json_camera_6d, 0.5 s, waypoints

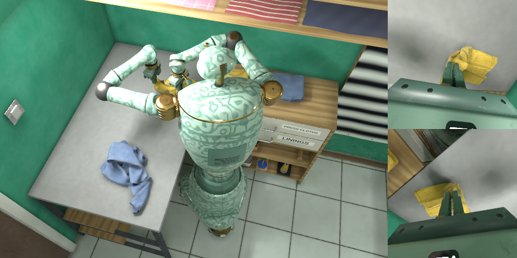R -75 -217 1719, 2 53 85, -60 69 -41, 6. L -218 -266 1756, 3 53 85, 38 -79 48, 3. Base. Camera 1501, -2 -54 -84
{"right": {"position": [-0.075, -0.217, 1.719], "rotation": [0.802, 0.500, -0.328, -0.598, 0.687, -0.414], "gripper": 0.006}, "left": {"position": [-0.218, -0.266, 1.756], "rotation": [-0.926, -0.308, 0.219, 0.377, -0.792, 0.480], "gripper": 0.003}, "base": [0.000, 0.000, 0.000]}

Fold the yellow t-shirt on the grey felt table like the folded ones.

{"right": {"position": [-0.066, -0.264, 1.701], "rotation": [0.728, 0.583, -0.361, -0.684, 0.653, -0.325], "gripper": 0.005}, "left": {"position": [-0.208, -0.313, 1.738], "rotation": [-0.926, -0.309, 0.219, 0.378, -0.785, 0.491], "gripper": 0.005}, "base": [0.000, 0.000, 0.000]}
